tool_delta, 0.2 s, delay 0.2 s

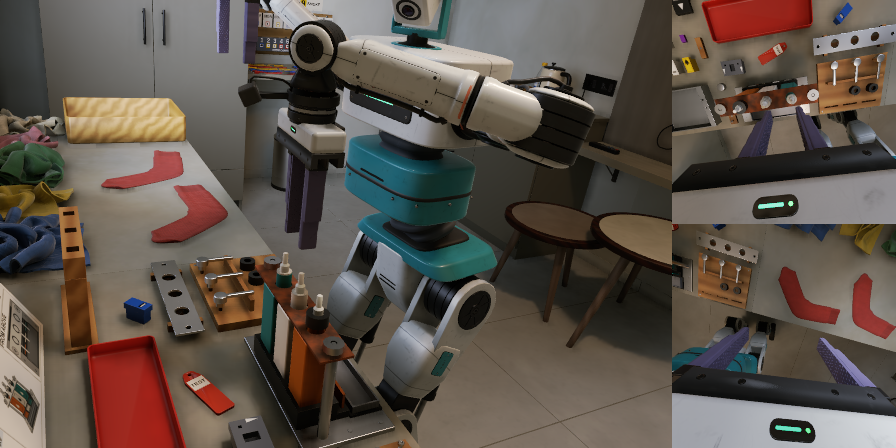R -201 168 1260, 0 100 0, -54 0 84, 128. L -16 339 738, -1 100 0, -42 -1 91, 44. Base. Camera 1362, 4 40 92, 99 -10 0

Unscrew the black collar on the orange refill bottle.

R500500500 L510399523501500509500 B500500500
